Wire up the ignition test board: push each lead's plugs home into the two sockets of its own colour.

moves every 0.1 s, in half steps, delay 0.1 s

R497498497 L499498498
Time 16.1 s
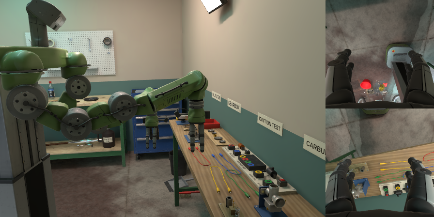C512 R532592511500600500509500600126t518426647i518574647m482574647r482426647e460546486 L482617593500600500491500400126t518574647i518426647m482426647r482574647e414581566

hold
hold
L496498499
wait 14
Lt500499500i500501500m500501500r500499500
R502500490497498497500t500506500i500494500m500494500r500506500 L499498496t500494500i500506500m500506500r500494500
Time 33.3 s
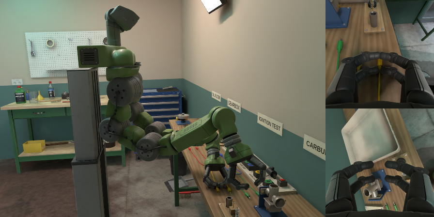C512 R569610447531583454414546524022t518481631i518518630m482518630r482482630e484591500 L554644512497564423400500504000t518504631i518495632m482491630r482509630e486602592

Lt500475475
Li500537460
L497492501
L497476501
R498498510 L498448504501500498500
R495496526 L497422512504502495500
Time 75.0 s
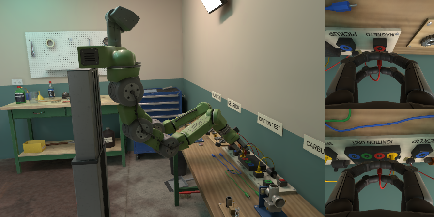C512 R601629577564577506491500600000t518497630i518505631m482509630r482491631e498602533 L597629630564577505493500600000t518504630i518495630m482491630r482509630e484604614

R499500497
hold
hold
hold
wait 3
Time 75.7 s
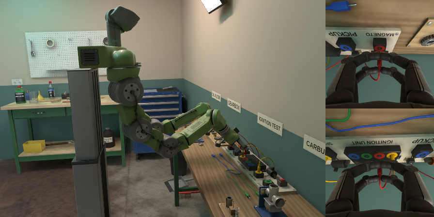C512 R601629576564577506491500600000t518497630i518505631m482509630r482491631e498602533 L597629631564577505493500600000t518504630i518495630m482491630r482509630e484604613

hold
hold
L497498497
hold
hold
L499498497
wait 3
R496508498498500499500 L496504500501500498500
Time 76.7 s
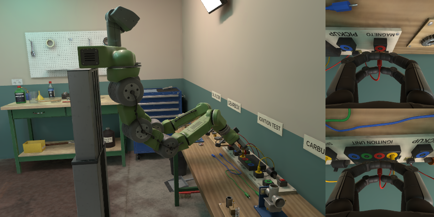C512 R601629576564577506491500600000t518497630i518505631m482509630r482491631e498602533 L597630630564577505493500600000t518504630i518495630m482491630r482509630e484604613

R495516498495500498500 L494508499
R496514498 L496508500501500498500
R498506499 L500504500
R501504498 L501504498
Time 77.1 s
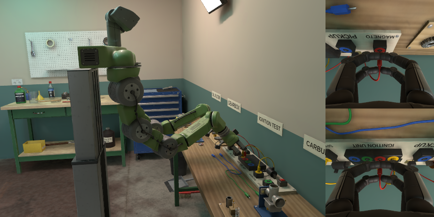C512 R601632576565576504491502600000t518497630i518505631m482509630r482491631e497602533 L597631631565576505493499600000t518504630i518495630m482491630r482509630e483605613

R501504498 L501504498
R501504498 L499504497
R498504499 L499502497
hold
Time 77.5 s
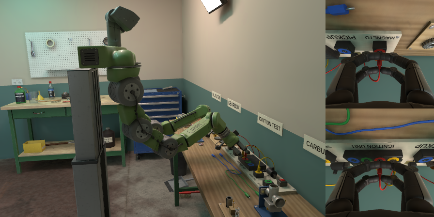C512 R602633576565576504491502600000t518497630i518505631m482509630r482491631e498602533 L597632630565576505493499600000t518504630i518495630m482491630r482509630e483605613

L498502499
hold
hold
hold
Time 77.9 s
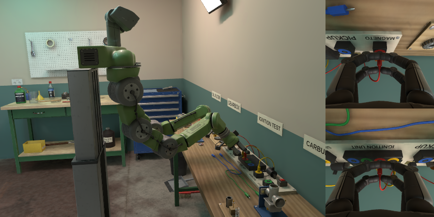C512 R601633576565576504491502600000t518497630i518505631m482509630r482491631e498603533 L597632630565576505493499600000t518504630i518495630m482491630r482509630e483605613

R499508497 L496506498
R497514497 L496512498
R495518496 L496518498
R497522497 L496522498
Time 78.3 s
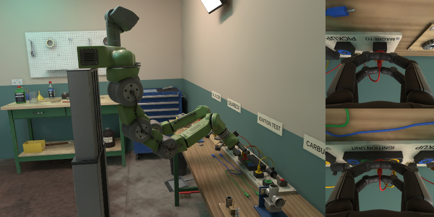C512 R601634576565576504491502600000t518497630i518505631m482509630r482491631e497603533 L597634630565575505493499600000t518504630i518495630m482491630r482509630e482605613

R497524497 L496522498r500465466
R497528497 L498528499
R499532497 L498532499
R502532496m500470471r500531470 L498536499
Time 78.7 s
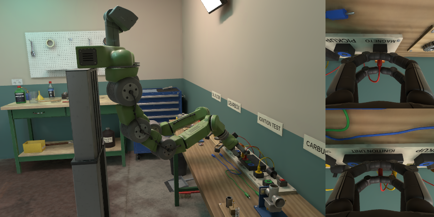C512 R600637576565576504491502600000t518497630i518505631m482505627r482494628e497603532 L597635630567574505493499600000t518504630i518495630m482491630r482509630e482606613

R505518498r500531471 L496534498
Rm500469472
Rt500522478i500467465m500471474r500530473
Rt500519482i500471472m500475479r500526479
Rt500515485i500475477m500479484r500521483
Rt500511489i500480483m500484489r500516488 L496534498
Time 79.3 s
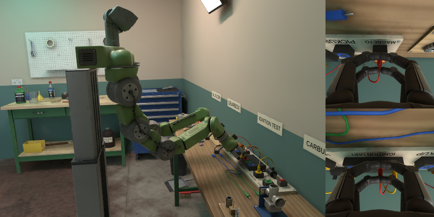C512 R600637576566575504491502600000t518496630i518505630m482505627r482494628e496604532 L597635630567574505493499600000t518504630i518495630m482491630r482509630e482606613

Rt500507492i500486488m500489493r500511493 L495536498
Rt500504496i500493494m500495497r500505497 L495540498
Rt500500499i500499499m500502501r500499501 L495542498
Rt500498500i500501500m500504502r500497502 Lm500534467r500465467
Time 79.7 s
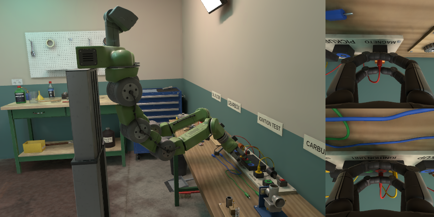C512 R600640575565576504491502600000t518494629i518505629m482505627r482494627e496604532 L597635630568574506493499600000t518504630i518495630m482491630r482510629e481606613

Ri500501500
hold
Rt500505497i500494495m500497499r500506496
Rt500514489i500480483m500483489r500521484
Rt500521480i500471469m500473476r500530471 L495546498
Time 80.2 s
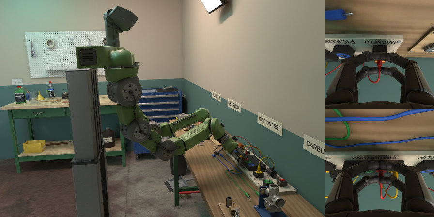C512 R600640575565576504491502600000t518493629i518506629m482506626r482492629e496604532 L597635630568574506492499600000t518504630i518495630m482491630r482510629e481606613

Rt500516486i500476477m500477482r500525479 L495550498
Rt500512490i500480483m500481486r500519486 L492552499r500465468
Rt500508493i500485488m500486491r500514490 L495546498m500534469r500465469
R508494501t500504496i500491493m500492495r500509494 L501528498i500535464m500533472r500466471
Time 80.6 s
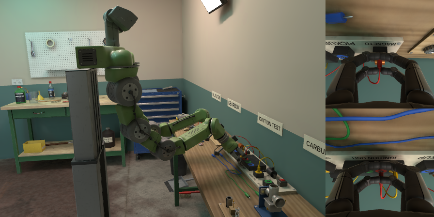C512 R600639575565576504491502600000t518495627i518505627m482505626r482494627e496604532 L595640630566575505493499600000t518504630i518495630m482495626r482506626e480608613

R508488501t500500499i500497498m500497499r500503499 L513474501i500535463r500470473
R508480501t500496502i500503502m500504503r500497502 L513462499t500478479i500533466m500528476r500471475
R510476502i500504502m500505503r500496502 L515460500t500481482i500529472m500525480r500475480
R510478502r500496503 L515470500t500485486i500525478m500520485r500479485
